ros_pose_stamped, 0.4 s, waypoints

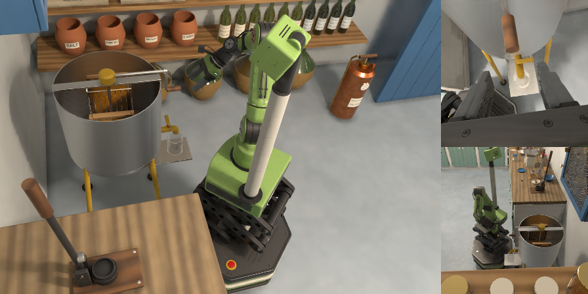R 363 -131 880, 48 47 -74, 70 -71 1, 60. Camera -243 982 2001, 24 -60 -77, -87 -48 11
pose: {position: {x: 0.3631, y: -0.1310, z: 0.8799}, orientation: {x: -0.862, y: -0.357, z: -0.334, w: 0.134}}
gripper: {position: 0.0604}

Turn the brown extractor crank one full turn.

finished: true
